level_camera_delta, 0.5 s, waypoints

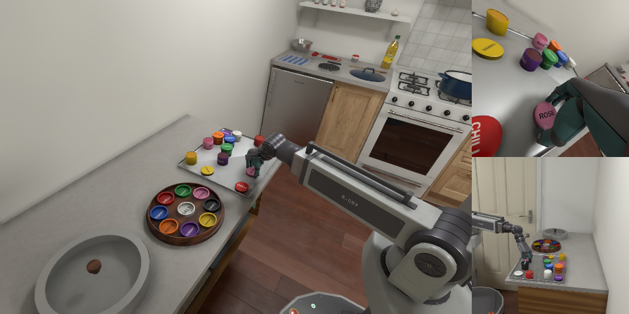R 128 685 835, 0 100 0, -29 0 96, 52, tips 15 11 122, 24 76 123, 7 80 123, -9 31 78, -18 32 70. Camera 1565, 5 60 80, 100 -9 0

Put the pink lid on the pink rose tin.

R497479502500499500480t502529494i498487498m499484496r500498493l502499493
